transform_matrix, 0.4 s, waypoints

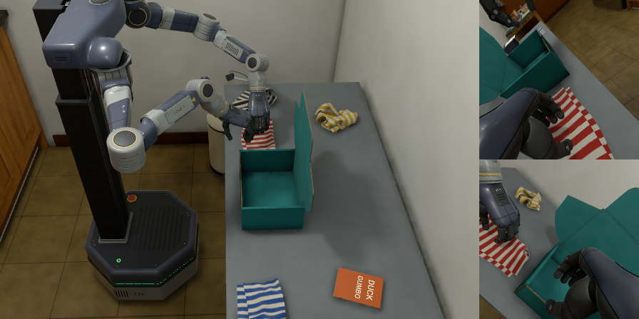R 453 -216 1003, 0 0 -100, 98 20 0, 35, tips 15 22 124, 21 71 125, 4 71 125, -13 72 122, -27 74 110. L 512 -11 868, 0 0 -100, -2 100 0, 34, tips 15 -22 124, 21 -72 125, 4 -72 125, -13 -72 122, -27 -74 109. Base. Camera 464 -1420 2044, 0 72 -69, 100 0 0
right matrix: -0.196 0.981 -0.003 0.453 0.981 0.196 0.003 -0.216 0.004 -0.002 -1.000 1.003; gripper: 0.035; thumb: 0.015 0.022 0.124; index: 0.021 0.071 0.125; middle: 0.004 0.071 0.125; ring: -0.013 0.072 0.122; little: -0.027 0.074 0.110
left matrix: -1.000 -0.024 0.000 0.512 -0.024 1.000 0.000 -0.011 0.000 0.000 -1.000 0.868; gripper: 0.034; thumb: 0.015 -0.022 0.124; index: 0.021 -0.072 0.125; middle: 0.004 -0.072 0.125; ring: -0.013 -0.072 0.122; little: -0.027 -0.074 0.109
base: 0.000 0.000 0.000

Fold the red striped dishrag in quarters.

right matrix: -0.196 0.981 -0.002 0.453 0.981 0.196 0.003 -0.216 0.003 -0.002 -1.000 1.003; middle: 0.004 0.072 0.125
left matrix: -1.000 -0.024 0.000 0.524 -0.024 1.000 0.000 -0.016 0.000 0.000 -1.000 0.817; gripper: 0.035; thumb: 0.015 -0.021 0.124
